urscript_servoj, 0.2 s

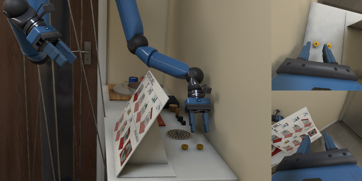R joints 44 -9 139 47 -102 133, 411 -314 363, 70 32 -64, 42 -91 0, 47. L joints 4 14 65 30 -56 124, 608 161 73, 44 -38 -81, -65 -76 1, 43. Torso joints 830. Base. Camera 1234 -898 537, -65 71 -26, 73 68 4
servoj([0.7717, -0.1627, 2.4322, 0.8240, -1.7746, 2.3233]) # right
rq_move(128) # right
servoj([0.0720, 0.2511, 1.1261, 0.5213, -0.9781, 2.1578]) # left
rq_move(139) # left
set_torso([0.830])
set_base([0.000, 0.000, 0.0000])

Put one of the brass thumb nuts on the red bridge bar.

servoj([0.0674, 0.2653, 1.0972, 0.5138, -0.9611, 2.1583]) # left
set_base([0.000, 0.000, -0.0003])
